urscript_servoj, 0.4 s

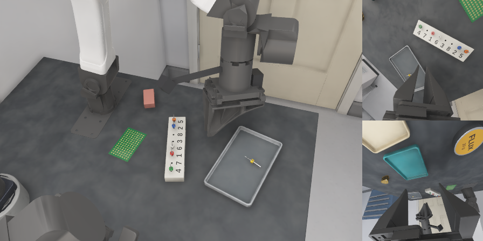R joints 45 -8 124 34 72 -32, 266 -55 85, 12 55 -83, -99 16 -4, 75. L joints -3 9 108 60 73 29, 343 245 76, 6 -30 -95, -52 81 -28, 18. Camera 445 -138 579, -25 59 -77, 94 33 -5
servoj([0.7823, -0.1408, 2.1592, 0.6014, 1.2638, -0.5618]) # right
rq_move(0) # right
servoj([-0.0590, 0.1605, 1.8809, 1.0546, 1.2666, 0.5007]) # left
rq_move(195) # left

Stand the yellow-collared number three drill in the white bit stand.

servoj([0.0205, 0.0722, 1.9534, 0.8098, 1.3645, 0.2845]) # left
